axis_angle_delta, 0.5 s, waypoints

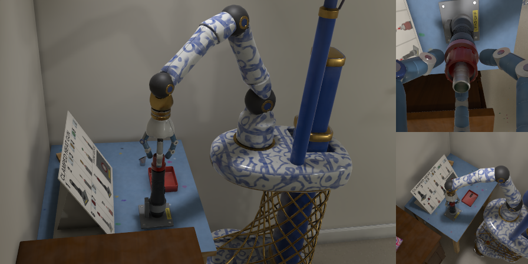R 438 222 244, 1 0 -100, -84 53 -1, 48, tips 0 -32 147, 28 16 147, -28 16 147. Base. Camera 528 1419 1026, -15 -86 -49, -99 13 7

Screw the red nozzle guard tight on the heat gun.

position: 0.0 0.0 0.0; rotation: -0.01 0.00 1.00 57.6; gripper: 4.8; thumb: 0.0 -0.1 0.0; index: 0.0 0.0 0.0; middle: 0.0 0.0 0.0
